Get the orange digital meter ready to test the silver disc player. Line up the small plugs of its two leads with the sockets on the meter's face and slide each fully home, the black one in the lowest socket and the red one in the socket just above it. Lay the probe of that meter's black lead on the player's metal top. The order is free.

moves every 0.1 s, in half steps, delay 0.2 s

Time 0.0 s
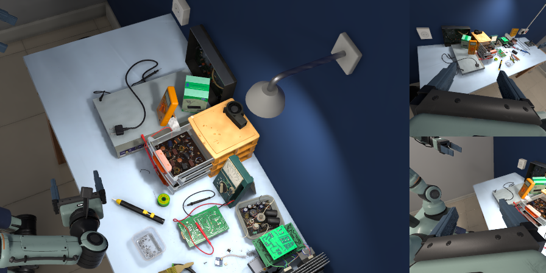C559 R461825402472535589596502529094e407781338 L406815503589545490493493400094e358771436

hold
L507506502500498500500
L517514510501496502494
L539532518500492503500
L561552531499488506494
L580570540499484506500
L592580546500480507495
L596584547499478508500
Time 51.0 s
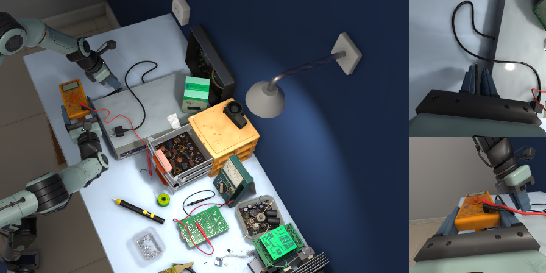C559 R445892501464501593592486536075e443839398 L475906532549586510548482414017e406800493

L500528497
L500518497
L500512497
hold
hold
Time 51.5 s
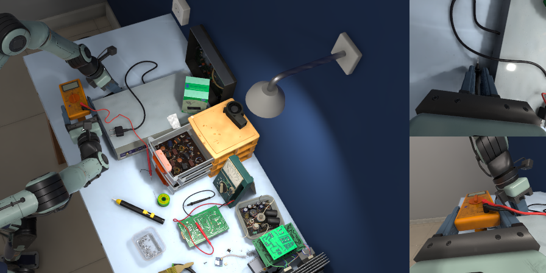C559 R445892501464501593592486536075e443839398 L475912531549586510549482415017e408804495

hold
L500500500500500500483
hold
hold
L500500500
hold
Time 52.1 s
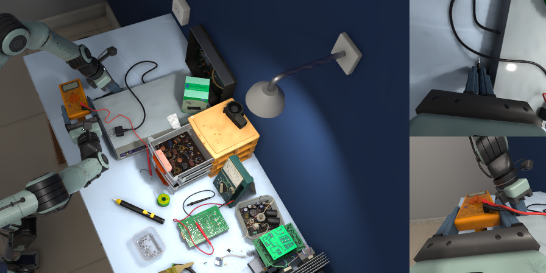C559 R445892501464501593592486536075e443839398 L475912531549586510549482415006e408804496

hold
R496498498 L497498500
R491498494 L493496498
R483498488 L485492496
R475498481502502499500 L478486494
R475496481502504496500 L475472494
R478494484501508492500 L478456494
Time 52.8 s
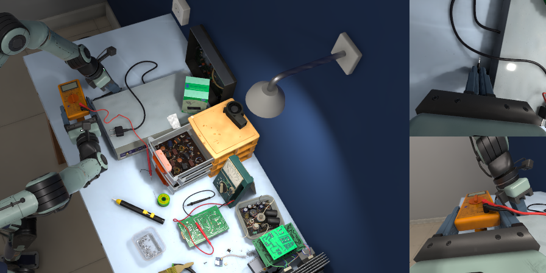C559 R443892500464501593592486536075e443839397 L474912531549586510549482415006e407803496

R486492491503512488500 L484442495
R491490494504516485500 L488434494
R495490496504518485500 L496438488500496500500
R496488498505520484500 L504448479500494500500
R496488498505520484500 L516462465501490502500
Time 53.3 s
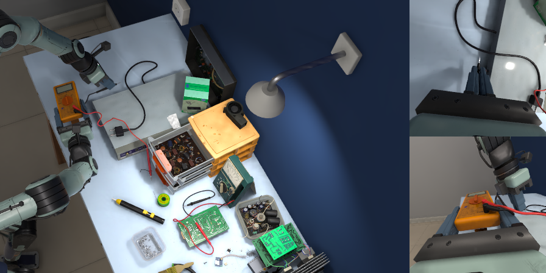C559 R440891497470501595593480530075e444834393 L470903530549586510549482415006e403796492

R496488498504520482500 L525476453501486502500
R499488498504520482500 L532490446501484502500
R499486498504520482500 L533500445501482502500
R499486498505518484500 L532508446501482502500
R499486498504518485500 L531512449501484502500
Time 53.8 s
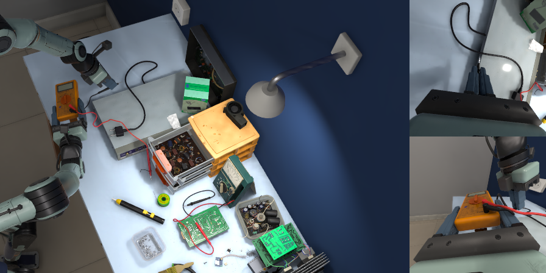C559 R439889497484502599594468516075e444831390 L473895523548587514555483418006e403791483

R499490498503514488500 L525512456501486502500
R497494500503510490500 L519510468500490500500
R497496500
L504502492
hold
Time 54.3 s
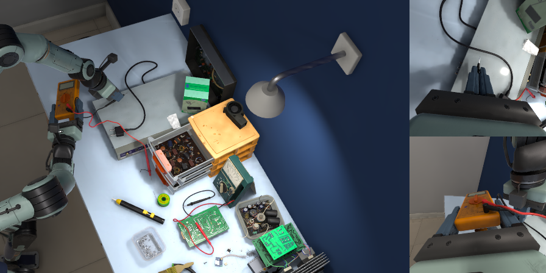C559 R439887497495501600591459505075e444829390 L479897513545587520564484425006e410791474

hold
hold
hold
R500500500 L504504499
L506508498
L509516496503500500500
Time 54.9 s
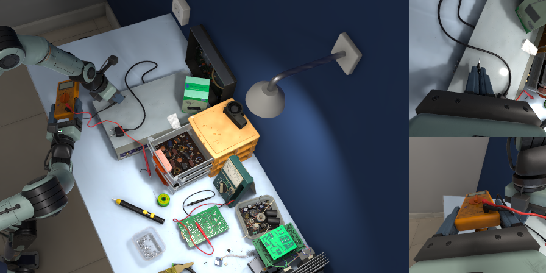C559 R438886497496500600591458504075e444828391 L479898512545587520564483425006e411791473

L511520494
L511524494
L510522497
L508516497
L504510499
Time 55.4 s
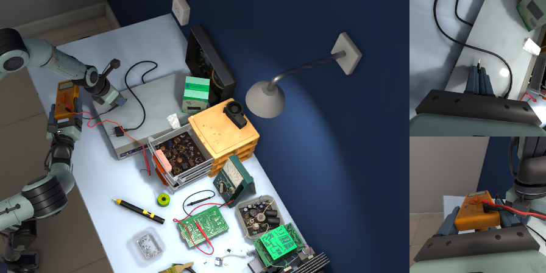C559 R438886497496500600591458504075e444828391 L481901511545587521564485425006e413793473

hold
L500502500
hold
hold
L500500500500500500520
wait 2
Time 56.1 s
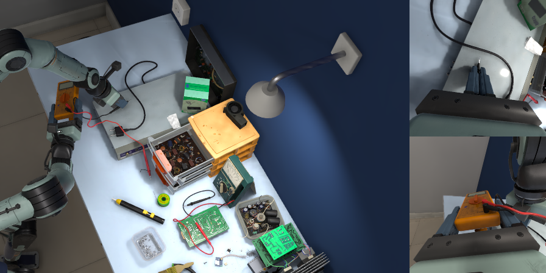C559 R438886497496500600591458504075e444828391 L482903511545587521564484425006e414794474

hold
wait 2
L500492500
L500480500
L500462500
R502498499500502500500 L497446500498500501505
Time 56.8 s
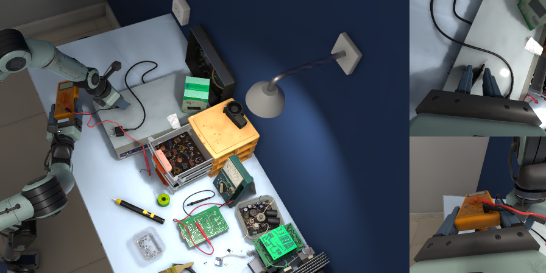C559 R438886497496500600591458504075e444828391 L482903511545587521564484425026e414794474

R505498496500504497500 L488436501493498500500
R510498493502510493500 L478430501483498500510
R519498485505516486500 L464430505473496501500
R527500479507524480500 L452434506463496501510
R535498473508530474500 L442438509457494500500
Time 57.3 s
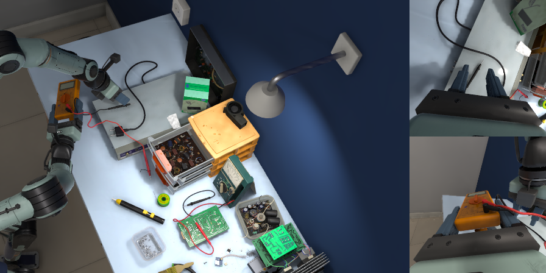C559 R439886496498500600590457502075e444828390 L481892511545587518565482426041e410789469

R538498471507532472500 L437442510454494499510
R537498469507534472500 L431450512453494498500
R535498471507532472500 L428458514452494499510
R529498475506526478500 L422468516452494499500
R522498483505518484500 L422476516453494501510
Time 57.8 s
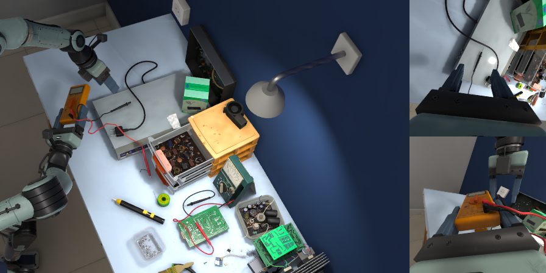C559 R446886491517495598580443483075e444829390 L469880513545589495567462437061e398783475

R513498490503510490500 L425486504454494499500
L433494488454494499509
L447502463454494499500
L461508445457496500504
L475512444464496499500
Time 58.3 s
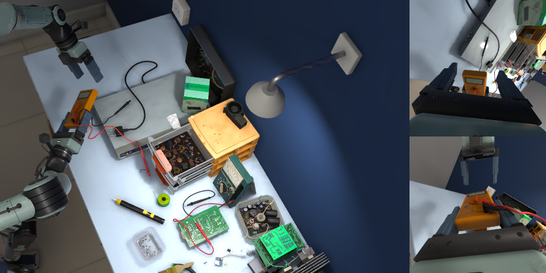C559 R450886488529489595570435471075e444830391 L454875515546583468570444455090e393784481

L483510455474498499500
L491506472
L495502486493500500500
hold
hold
